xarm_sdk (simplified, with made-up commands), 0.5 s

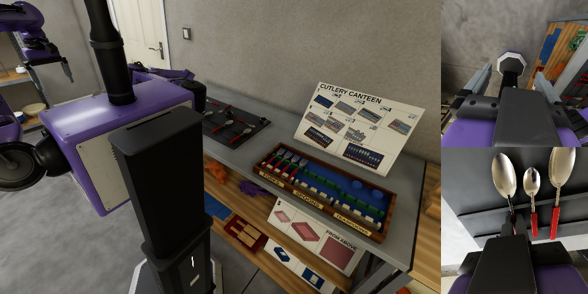R 416 -516 884, 0 0 -100, -100 -2 0, 11. L 523 39 1182, 0 0 -100, 0 -100 0, 94. Base. Camera -465 210 1486, 52 -60 -60, -74 -67 3
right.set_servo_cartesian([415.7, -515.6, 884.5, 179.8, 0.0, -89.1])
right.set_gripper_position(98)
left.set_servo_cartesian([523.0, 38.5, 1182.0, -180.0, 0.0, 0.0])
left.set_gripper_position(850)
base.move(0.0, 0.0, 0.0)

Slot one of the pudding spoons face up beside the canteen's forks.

right.set_servo_cartesian([414.9, -515.3, 902.6, 179.8, -0.1, -89.1])
right.set_gripper_position(0)
left.set_servo_cartesian([522.8, 38.6, 1182.1, -180.0, 0.0, 0.0])
base.move(-0.2, 0.0, 0.0)
